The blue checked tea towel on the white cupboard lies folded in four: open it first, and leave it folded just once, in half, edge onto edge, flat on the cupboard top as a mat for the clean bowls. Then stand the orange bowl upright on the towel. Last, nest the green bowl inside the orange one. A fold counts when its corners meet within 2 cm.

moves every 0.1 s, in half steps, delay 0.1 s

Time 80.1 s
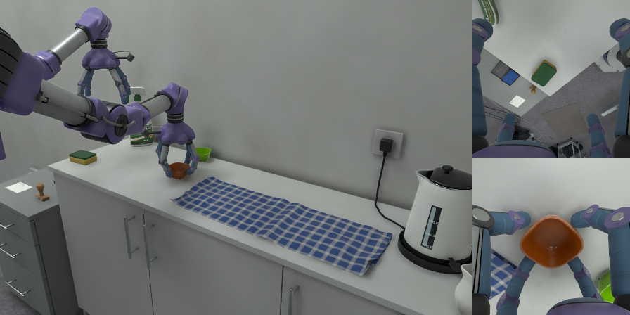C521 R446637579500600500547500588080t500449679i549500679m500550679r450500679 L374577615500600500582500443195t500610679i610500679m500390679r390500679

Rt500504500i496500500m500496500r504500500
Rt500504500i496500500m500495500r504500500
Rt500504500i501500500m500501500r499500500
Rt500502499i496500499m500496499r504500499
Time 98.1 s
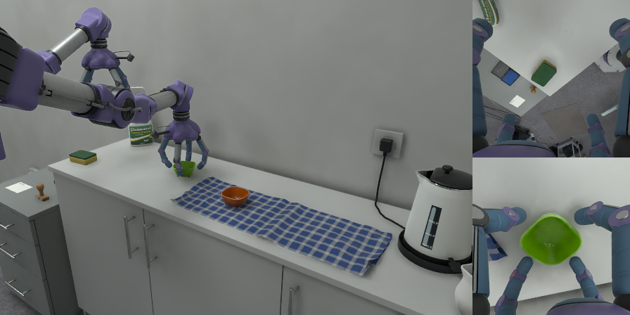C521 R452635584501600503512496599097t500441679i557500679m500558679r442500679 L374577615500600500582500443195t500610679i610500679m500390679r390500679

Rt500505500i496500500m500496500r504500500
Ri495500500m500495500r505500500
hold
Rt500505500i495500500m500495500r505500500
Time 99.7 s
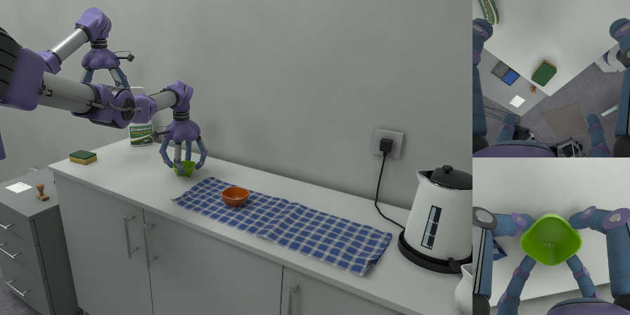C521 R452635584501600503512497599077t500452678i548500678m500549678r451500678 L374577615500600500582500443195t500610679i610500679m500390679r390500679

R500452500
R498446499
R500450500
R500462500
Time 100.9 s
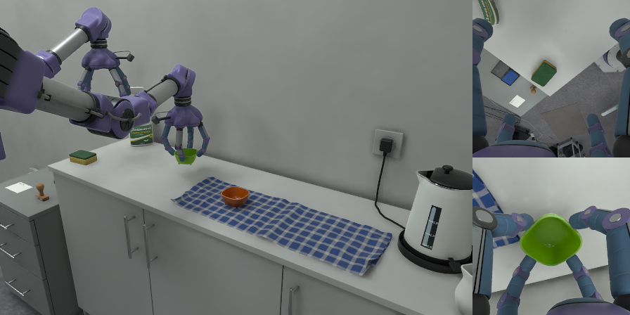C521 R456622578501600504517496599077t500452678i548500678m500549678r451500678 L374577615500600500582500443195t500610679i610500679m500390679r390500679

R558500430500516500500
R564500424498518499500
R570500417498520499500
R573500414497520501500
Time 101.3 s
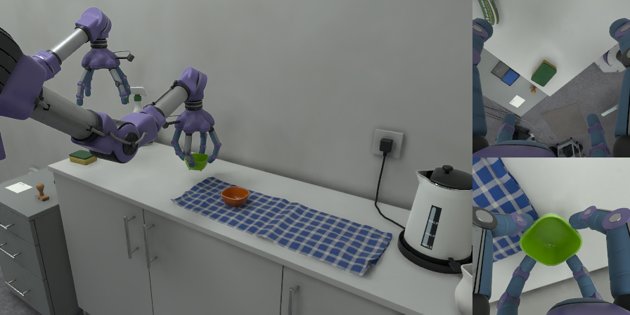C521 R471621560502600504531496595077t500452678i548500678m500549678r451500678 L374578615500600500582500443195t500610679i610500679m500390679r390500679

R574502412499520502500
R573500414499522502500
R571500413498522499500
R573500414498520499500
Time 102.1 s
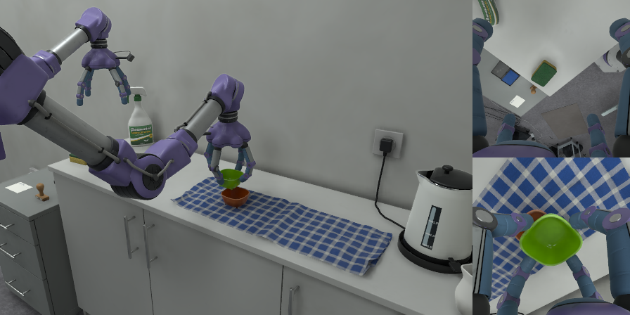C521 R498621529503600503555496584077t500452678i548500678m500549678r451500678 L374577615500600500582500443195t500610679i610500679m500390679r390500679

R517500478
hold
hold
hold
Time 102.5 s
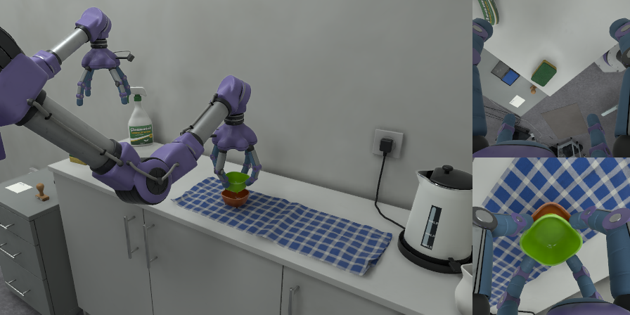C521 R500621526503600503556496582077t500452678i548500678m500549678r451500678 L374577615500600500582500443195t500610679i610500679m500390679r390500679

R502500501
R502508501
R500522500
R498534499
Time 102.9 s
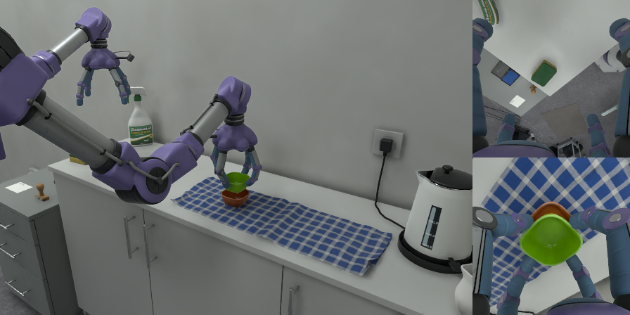C521 R500623526503600503556496582077t500452678i548500678m500549678r451500678 L374577615500600500582500443195t500610679i610500679m500390679r390500679

R500540500
R500536500
R500530500
R500518500
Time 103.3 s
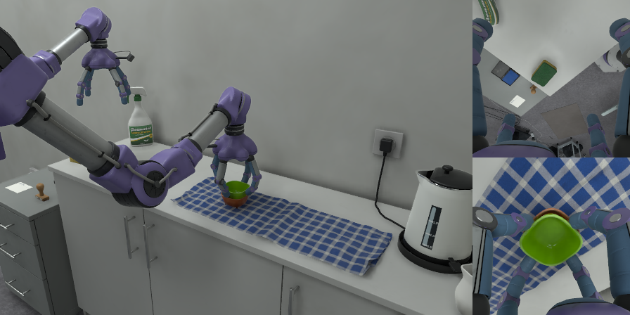C521 R500631526502600503556496583077t500452678i548500678m500549678r451500678 L374577615500600500582500443195t500610679i610500679m500390679r390500679

hold
R498502499
hold
R500500500
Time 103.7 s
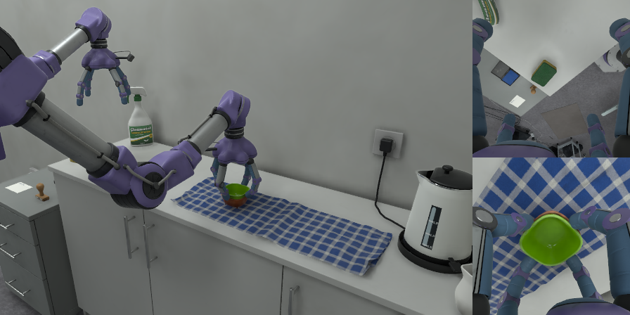C521 R500632526503600503556496583077t500452678i548500678m500549678r451500678 L374577615500600500582500443195t500610679i610500679m500390679r390500679

Rt500506498i492500498m500492498r508500498
Rt500502499i497500499m500497499r503500499
Rt500499500i501500500m500501500r499500500
Rt500497500i503500500m500503500r497500500
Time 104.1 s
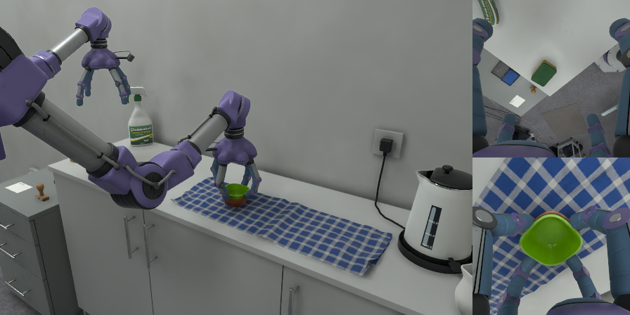C521 R500632526503600503556496583080t500451678i549500678m500550678r450500678 L374577615500600500582500443195t500610679i610500679m500390679r390500679

Rt500495500i505500500m500505500r495500500
Rt500488500i512500500m500512500r488500500
Rt500490500i510500500m500510500r491500500
Rm500506500
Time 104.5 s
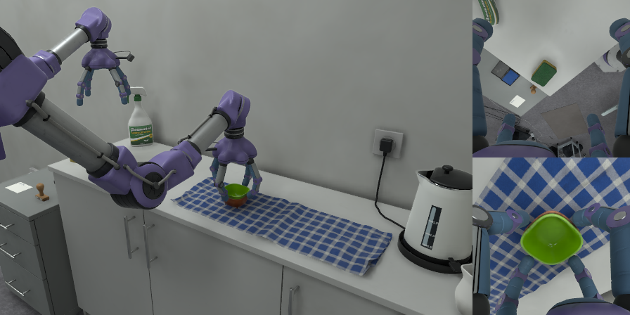C521 R500632526503600503556496583099t500441678i559500678m500559679r441500678 L374577615500600500582500443195t500610679i610500679m500390679r390500679

hold
hold
hold
hold
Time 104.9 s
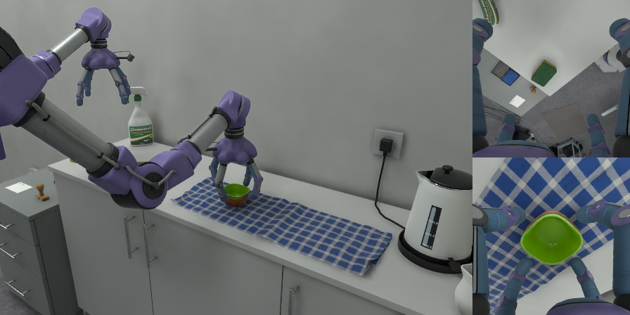C521 R500632526503600503556496583102t500439678i561500678m500561678r440500678 L374577615500600500582500443195t500610679i610500679m500390679r390500679

R500484500
R500466500
R500448500
R500438500
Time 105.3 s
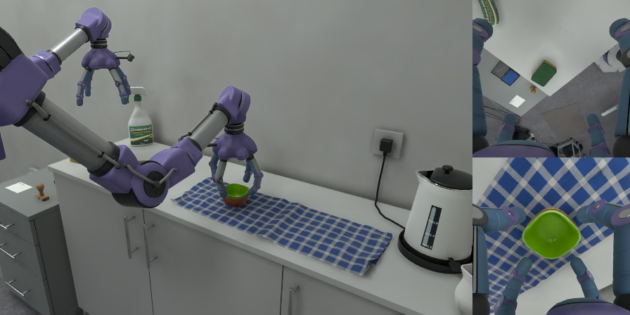C521 R500624526503600503556496582102t500439678i561500678m500561678r440500678 L374577615500600500582500443195t500610679i610500679m500390679r390500679

R500434500
R502436501
R502442501
R502446501
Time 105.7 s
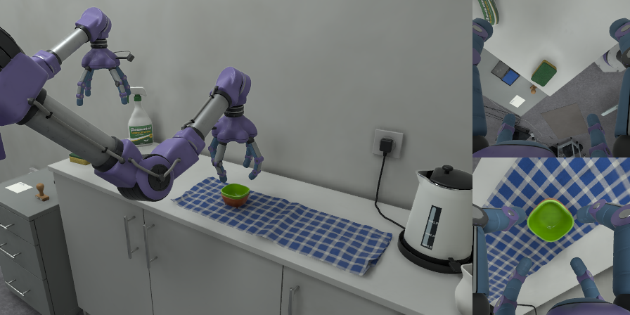C521 R500612526503600503556496583102t500439678i561500678m500561678r440500678 L374577615500600500582500443195t500610679i610500679m500390679r390500679

R500454500500500500500
R500464500503500499500
R500478500
hold
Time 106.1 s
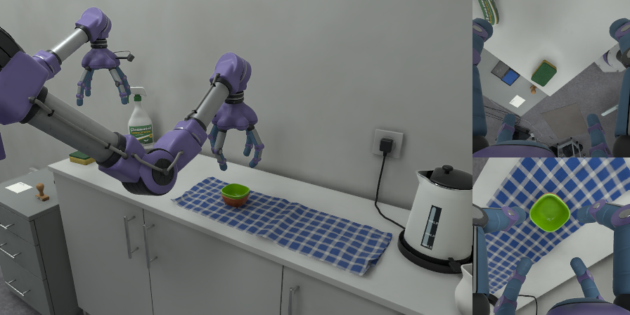C521 R500604526504600504556494582102t500439678i561500678m500561678r440500678 L374577615500600500582500443195t500610679i610500679m500390679r390500679

hold
hold
hold
hold
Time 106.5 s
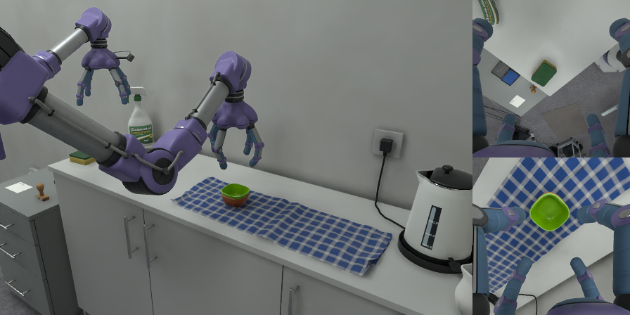C521 R500604526503600504556494582102t500439678i561500678m500561678r440500678 L374577615500600500582500443195t500610679i610500679m500390679r390500679

hold
hold
hold
hold
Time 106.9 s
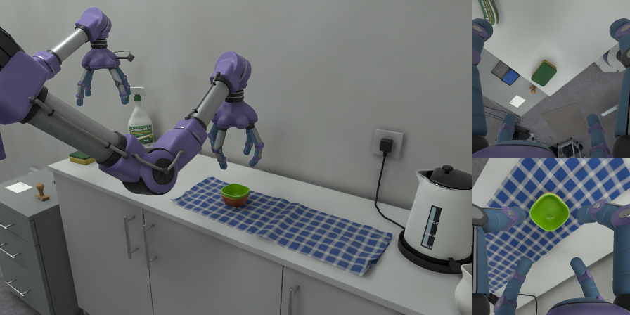C521 R500604526503600504556494582102t500439678i561500678m500561678r440500678 L374577615500600500582500443195t500610679i610500679m500390679r390500679

hold
hold
hold
hold
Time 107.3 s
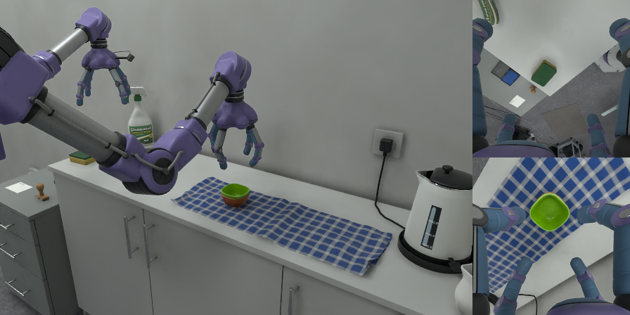C521 R500604526503600504556495582102t500439678i561500678m500561678r440500678 L374577615500600500582500443195t500610679i610500679m500390679r390500679

hold
hold
hold
hold
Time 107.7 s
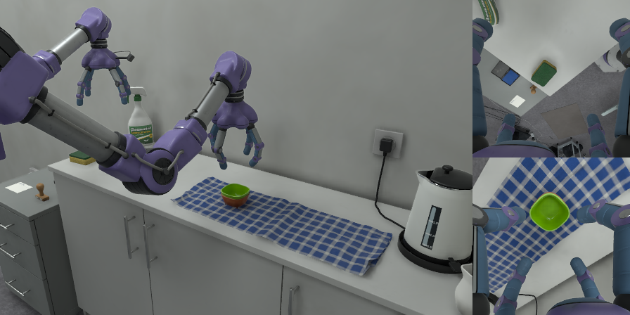C521 R500604526503600504556495582102t500439678i561500678m500561678r440500678 L374577615500600500582500443195t500610679i610500679m500390679r390500679

done
